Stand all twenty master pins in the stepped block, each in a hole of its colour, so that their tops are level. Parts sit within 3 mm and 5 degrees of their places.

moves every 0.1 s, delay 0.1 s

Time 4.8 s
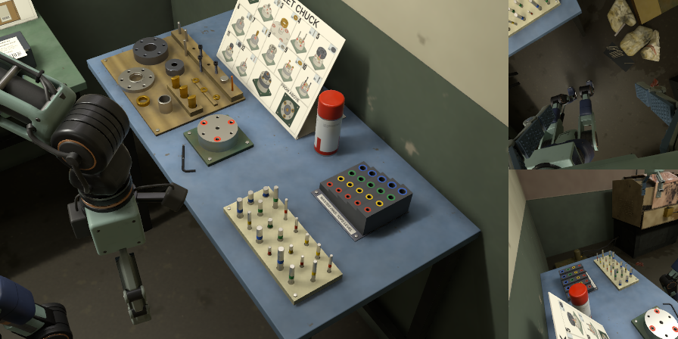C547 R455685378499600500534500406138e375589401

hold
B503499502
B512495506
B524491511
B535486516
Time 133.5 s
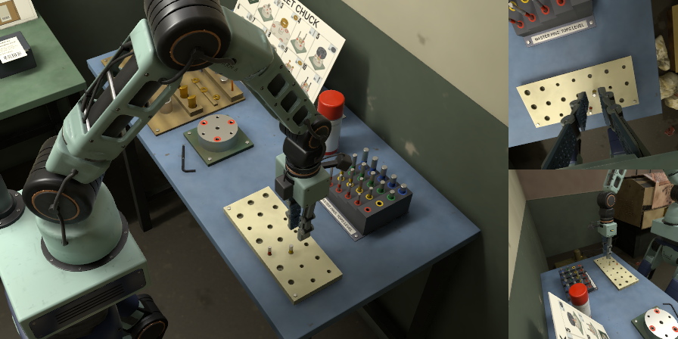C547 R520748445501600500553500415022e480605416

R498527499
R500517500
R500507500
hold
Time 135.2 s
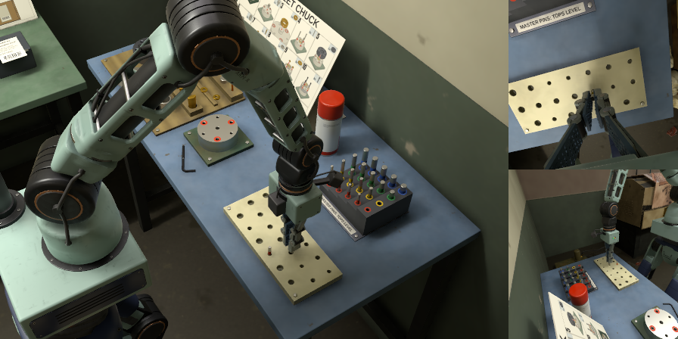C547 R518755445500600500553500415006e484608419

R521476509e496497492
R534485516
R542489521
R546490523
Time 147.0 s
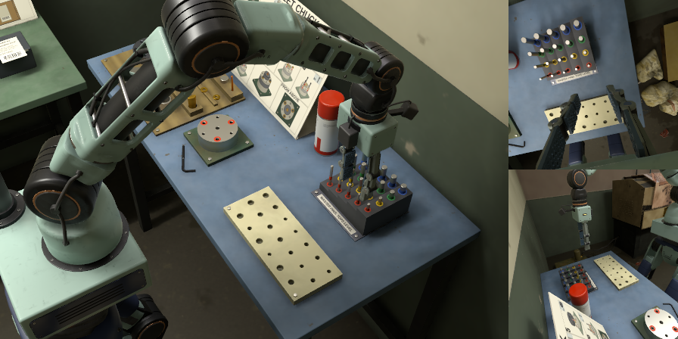C547 R548722456500600501553500415059e483607417

R485482490499500501540
R490489494500500501540
R496495497500500501537
hold
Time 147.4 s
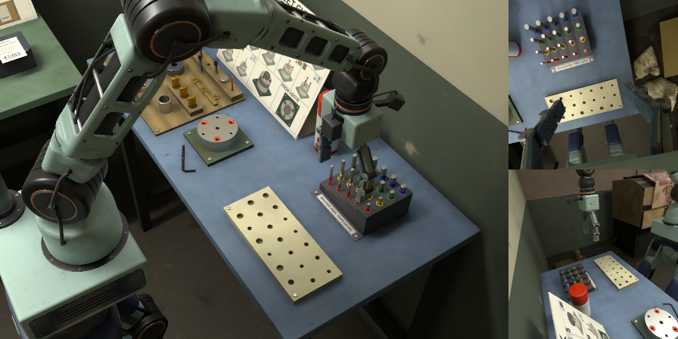C547 R541714452501600500553500415108e473601414

hold
hold
hold
hold
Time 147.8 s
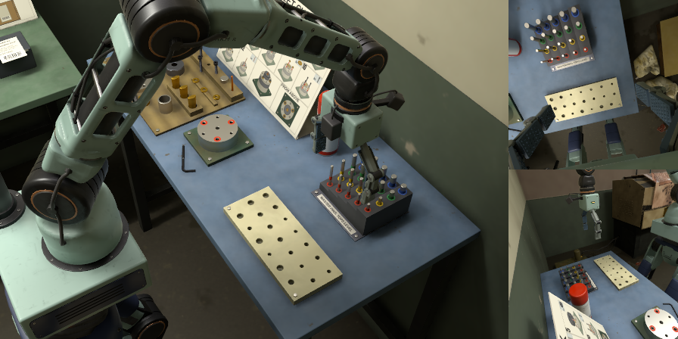C547 R540713452500600500553500415138e473601414

R500500500
hold
hold
hold
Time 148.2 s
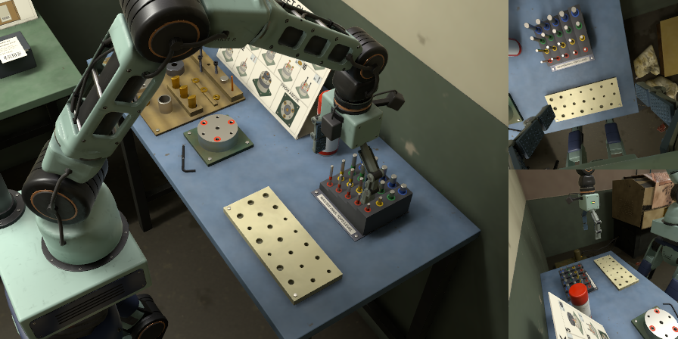C547 R540713452500600500553500415138e473601414

hold
hold
hold
hold
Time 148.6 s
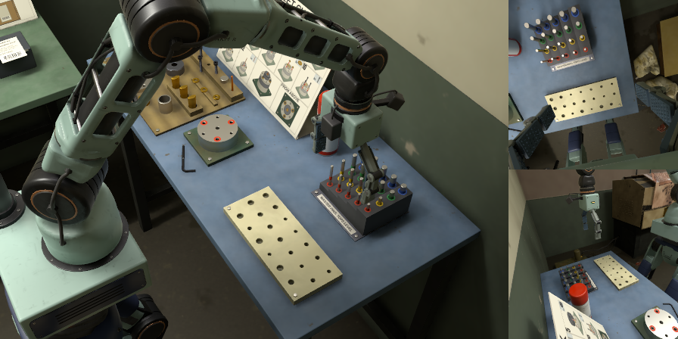C547 R540713452500600500553500415138e473601414

done
